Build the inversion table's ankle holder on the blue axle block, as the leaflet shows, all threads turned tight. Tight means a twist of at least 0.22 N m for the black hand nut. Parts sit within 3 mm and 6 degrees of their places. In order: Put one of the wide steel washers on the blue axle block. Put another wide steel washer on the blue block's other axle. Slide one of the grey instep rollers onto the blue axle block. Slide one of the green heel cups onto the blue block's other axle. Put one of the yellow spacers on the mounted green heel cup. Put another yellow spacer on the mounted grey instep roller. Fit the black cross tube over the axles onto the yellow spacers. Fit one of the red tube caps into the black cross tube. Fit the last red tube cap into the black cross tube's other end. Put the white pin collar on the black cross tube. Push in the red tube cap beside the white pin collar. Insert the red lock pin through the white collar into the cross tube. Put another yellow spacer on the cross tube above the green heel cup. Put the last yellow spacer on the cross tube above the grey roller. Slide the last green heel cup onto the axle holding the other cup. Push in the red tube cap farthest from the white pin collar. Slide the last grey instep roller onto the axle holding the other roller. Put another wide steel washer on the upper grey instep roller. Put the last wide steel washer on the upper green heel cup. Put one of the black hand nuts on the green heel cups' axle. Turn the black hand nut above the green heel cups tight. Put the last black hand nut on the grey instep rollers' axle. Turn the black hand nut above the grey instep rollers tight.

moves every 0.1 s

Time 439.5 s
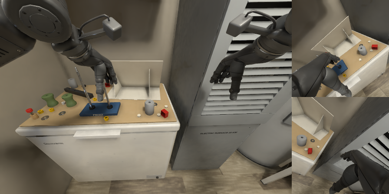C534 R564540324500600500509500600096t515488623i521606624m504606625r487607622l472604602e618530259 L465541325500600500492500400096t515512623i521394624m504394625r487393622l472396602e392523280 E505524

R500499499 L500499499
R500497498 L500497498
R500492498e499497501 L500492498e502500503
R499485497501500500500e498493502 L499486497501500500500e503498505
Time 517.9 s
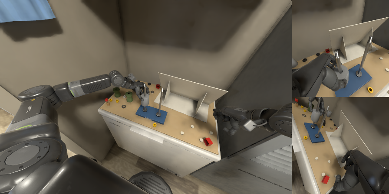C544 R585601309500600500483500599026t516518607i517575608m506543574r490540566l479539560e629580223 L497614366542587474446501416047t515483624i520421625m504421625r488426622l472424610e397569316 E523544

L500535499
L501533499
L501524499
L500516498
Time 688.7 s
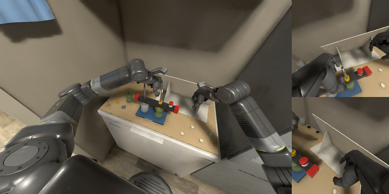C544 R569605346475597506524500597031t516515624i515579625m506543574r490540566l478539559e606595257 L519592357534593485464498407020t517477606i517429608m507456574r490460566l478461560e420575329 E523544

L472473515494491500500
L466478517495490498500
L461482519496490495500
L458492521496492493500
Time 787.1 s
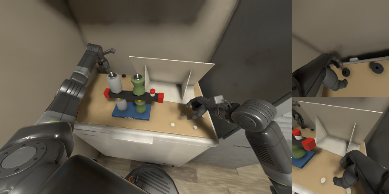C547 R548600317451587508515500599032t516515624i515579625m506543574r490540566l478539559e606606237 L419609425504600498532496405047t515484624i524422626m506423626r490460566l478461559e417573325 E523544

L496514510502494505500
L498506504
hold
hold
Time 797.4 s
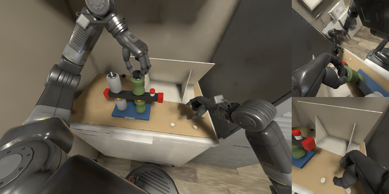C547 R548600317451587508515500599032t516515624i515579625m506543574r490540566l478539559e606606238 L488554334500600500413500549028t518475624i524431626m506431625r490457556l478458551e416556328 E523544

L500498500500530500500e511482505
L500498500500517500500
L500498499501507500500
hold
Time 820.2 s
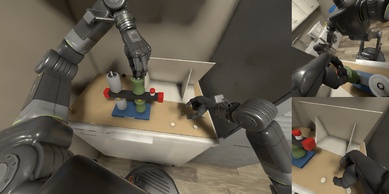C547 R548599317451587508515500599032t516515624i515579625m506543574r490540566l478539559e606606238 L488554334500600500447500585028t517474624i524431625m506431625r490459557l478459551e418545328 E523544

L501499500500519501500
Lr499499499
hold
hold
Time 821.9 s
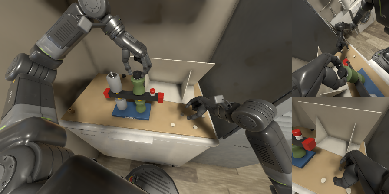C547 R548599317451587508515500599032t516515624i515579625m506543574r490540566l478539559e606606238 L488554334499600500402499519036t516478624i523427626m506427625r490458556l478458551e402544319 E523544

L501499498500450499500r500500503l500502504
L501499498500449500500t499501500r500501504l500501503e492486491
L502499498500449500500i501500500r500501502
L502499498500449500500r500502504l501502503
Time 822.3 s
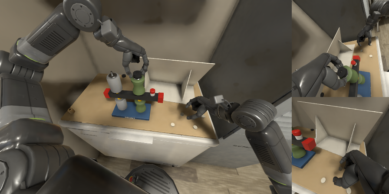C547 R548600317451587508515500599032t516515624i515579625m506543574r490540566l478539559e606606238 L488555334499600500419499441037t515479624i523427626m506427625r490459560l478459554e398539316 E523544

L502499498500451500500l501502503
L502498499500458500500r500502503l501501503
L501498499500467500500r500500502
L501499499500482500500r500500502l501500502
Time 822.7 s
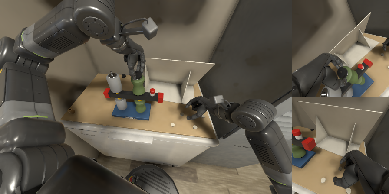C547 R548600317451587508515500599032t516515624i515579625m506543574r490540566l478539559e606606238 L489554333500600499467500406037t515479624i524427626m506427625r490461563l479461557e406532320 E523544

L500499499r500500502e503494500
Lr500500502l500500502
hold
Lt500498500i500504500m500503500
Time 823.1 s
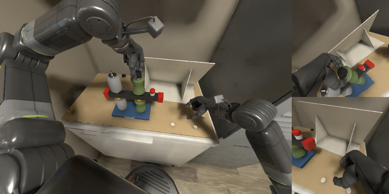C547 R548599317451587508515500599032t516515624i515579625m506543574r490540566l478539559e606606238 L489554333500600500472500404037t515479624i524427626m506427625r490460566l479461559e407530320 E523544

L501499499500501500500t500495500i500506500m500505500
L501499499500503500500i500506500m500505500
L500499499500506500500t500496500i499500500m500501500
L499499498500512500500i499504499m500502499
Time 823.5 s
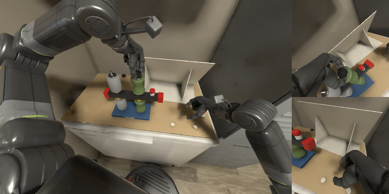C547 R548599317451587508515500599032t516515624i515579625m506543574r490540566l478539559e606606238 L489554333500600499468500405031t515476625i524430626m506430626r490460566l478461560e406531319 E523544

L499500498500524500500t500490498i499507498m500505498r500499498l501499498
L500500498500536500500t501485496i499511497m500508497r500500497
L500499499500545500500t501485495m500509497r500500497l501500497
L499499499500548500500t501484496i499511498r500500497l501500497
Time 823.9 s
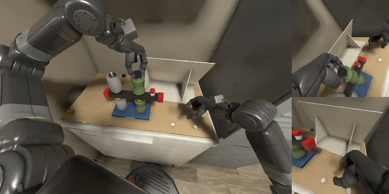C547 R548599317451587508515500599032t516515624i515579625m506543574r490540566l478539559e606606238 L489554333499600499429499430028t515474624i524431625m506431625r490460563l479460557e399537316 E523544

L499499499500549500500r500500497e491514496
L500499499500549500500r500500497l500500498
L500499499500549500500i498511497m500509497r500500497l500500498
L500499499500549499500
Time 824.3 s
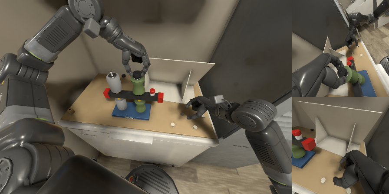C547 R548600317451587508515500599032t516515624i515579625m506543574r490540566l478539559e606606238 L488554334499600500400499493028t516474624i525432626m506431625r490460560l479461554e399543317 E523544

L500499499500550500500r500499497l500499498
L500499500500549500500e530501519
L501499500500549500500
L500499499501548500500m500508498r500499499l500499499
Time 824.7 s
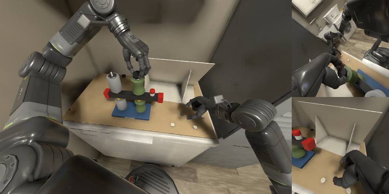C547 R548600317451587508515500599032t516515624i515579625m506543574r490540566l478539559e606606238 L488555334500600500420500560028t516474624i524432626m506431625r490459557l478460552e411545325 E523544

L500499499501541500500
L501499500500531500500
L500499499500518500500r499499499l500499499
L500499499
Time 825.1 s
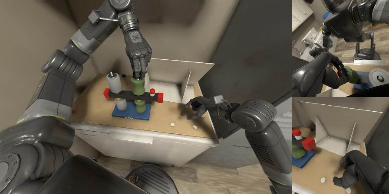C547 R548600317451587508515500599032t516515624i515579625m506543574r490540566l478539559e606606238 L489555334500600500455500589028t516475624i524432626m506432625r490459557l478459552e422545330 E523544

hold
hold
L500499499500497500500t499492498i499505499m500504499
L500499499500492500500t501500500i500501500m500501500e492496497
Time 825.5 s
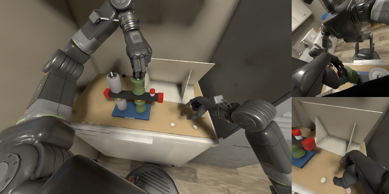C547 R548600317451587508515500599032t516515624i515579625m506543574r490540566l478539559e606606238 L489555334500600500455500589028t516475624i524432626m506431625r490458556l478458551e422545330 E523544

L500499499501478500500t500501500i500499500m500499500
L499499499501464501500t500501500i500498500m500498500
L499499499500455500500t500502500i500498500m500498500
L499499498500452499500t500502500i500498500m500497500
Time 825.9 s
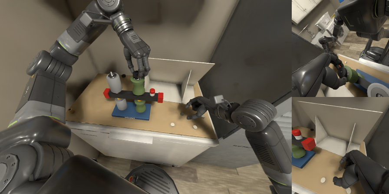C547 R548600317450587508515500599032t516515624i515579625m506543574r490540566l478539559e606606238 L488555334499600500426499567033t516477624i525429626m506429626r490458556l478458551e411545325 E523544

L499499498500450499500t500503500i500497500m500497500e463497478
L500499497500450500500m500498500
L500498497500450500500r500501502l500501501
L501498498500450500500i499500500r501503503l501502503
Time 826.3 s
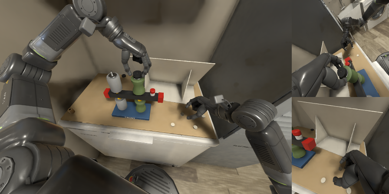C547 R548600317451587508515500599032t516515624i515579625m506543574r490540566l478539559e606606238 L488555334499600500400499492038t516479624i525426626m506426626r490458556l478458551e399543317 E523544

L501499498500450500500r500501506l501502505
L502499498500449500500t499500500r500500504l501501503e500483497
L502499498500450500500r500500503l501502503
L502498498500450499500r500500502l501502503
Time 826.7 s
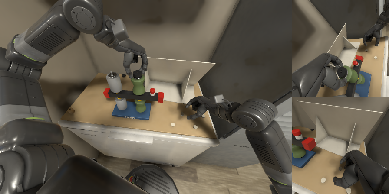C547 R548599317451587508515500599032t516515624i515579625m506543574r490540566l478539559e606606238 L488554333499600499431499428038t515480624i524426626m506426626r490460562l479460556e399536316 E523544

L502498499500458499500r500500502
L501499499500468500500r500500502
L501499499500482501500r500500502l500499501
L500499499r500500502
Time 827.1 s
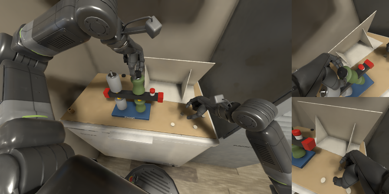C547 R548599317451587508515500599032t516515624i515579625m506543574r490540566l478539559e606606238 L488554333500600500471500404038t515480624i524426626m506426626r490460564l479462558e406530319 E523544

L500499499500499500500r500500502l500499501
hold
Lt500497500i500505500m500504500
L500499499500501500500t500495500i500507500m500506500
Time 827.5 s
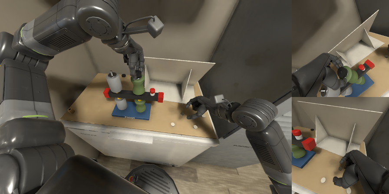C547 R548599317451587508515500599032t516515624i515579625m506543574r490540566l478539559e606606238 L489554333500600500472500404037t515479624i524427626m506427626r490460566l479461559e407530320 E523544

L500499499500503500500t500495500i500507499m500506499
L500499499500507500500t500496500i500502499m500501499
L500499498500512500500t500497499i499505499m500503499
L500499498500524500500t501490498i499508499m500505499r500499498l500500499
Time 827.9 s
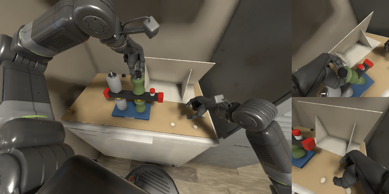C547 R548599317451587508515500599032t516515624i515579625m506543574r490540566l478539559e606606238 L488554333500600499466500406031t515476625i524430626m506430625r490460566l479461559e405532319 E523544

L499499498500536500500t501485496i499511498m500509498r500500497l501500497
L499499498500544500500t501484496i499511497m500509497r500500497e477519489
L499500499500548500500r500500497l501499497
L499499499500550500500r500500497
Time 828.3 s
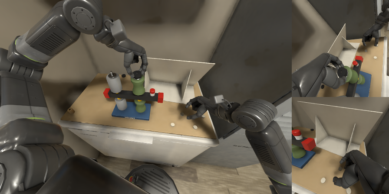C547 R548600317451587508515500599032t516515624i515579625m506543574r490540566l478539559e606606238 L488555333499600500418499443028t516474624i524432626m506431625r490460563l479461556e398539315 E523544

L499499499500550500500r500500497l500500498
L500499499500549499500t500485496r500500497l500500498e508509509
L500499499500550499500
L500499499500550500500r500499497l500499498
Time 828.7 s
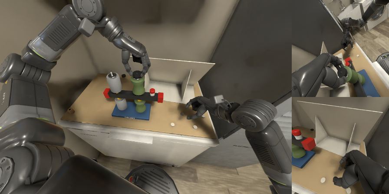C547 R548600317451587508515500599032t516515624i515579625m506543574r490540566l478539559e606606238 L488555334500600500401500511028t516474624i524432626m506431625r490460559l479460554e401543319 E523544

L500499500500549500500e529502519
L500499500500549500500
L500499499500548500500r499499499l500499499
L501499499500542500500
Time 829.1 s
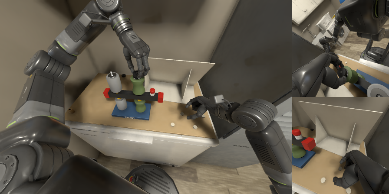C547 R548599317451587508515500599032t516515624i515579625m506543574r490540566l478539559e606606238 L488554334500600500426500567028t515474624i525432626m506431625r490459557l479459552e414544327 E523544

L501499499500532500500
L500499499501518500500r500499499l500500499
L500499499
hold
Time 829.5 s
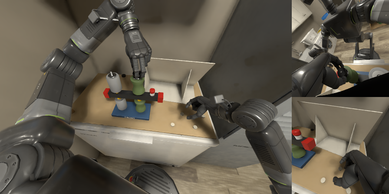C547 R548599317451587508515500599032t516515624i515579625m506543574r490540566l478539559e606606238 L488554334500600500457500590028t516475624i525432626m506432625r490458556l478458551e422545330 E523544

hold
L500499499500497501500t500488497i498508498m500506498
L500499499500492501500t500496499i499503499m500502499e493496497
L500499499500478500500t500501500i500499500m500499500
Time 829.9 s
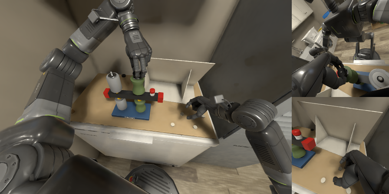C547 R548600317450587508515500599032t516515624i515579625m506543574r490540566l478539559e606606238 L488555334499600500452500588029t515475624i524431626m506431625r490458556l478459551e421544329 E523544

L499499499500464500500t500501500i500499500m500499500
L499499499500455500500t500501500i500498500m500498500
L499498498501451500500t501502500i500498500m500498500
L499498498501450499500t500503500i500497500m500498500e463496478
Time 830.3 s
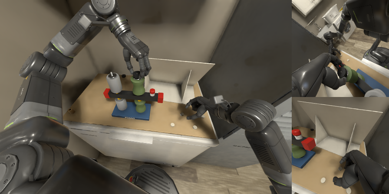C547 R548600317451587508515500599032t516515624i515579625m506543574r490540566l478539559e606606238 L488555334499600500411499545034t516477624i525428626m506428625r490458556l478459551e408544323 E523544

L500498498500450499500t500502500
L500499498500450499500r500501502l500501501
L501499497500450500500
L501499497500450500500t500501500r500503503l501503503e492487491
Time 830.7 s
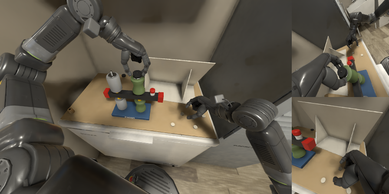C547 R548599317451587508515500599032t516515624i515579625m506543574r490540566l478539559e606606238 L488554333499600500403499474037t516479624i525426626m506427626r490459557l478459552e397541316 E523544

L501499498500450500500i499500500r500501505l501501505
L502498498500450500500
L502499498500451500500r500500503l501500503
L502499499500458500500r500500502l500500502
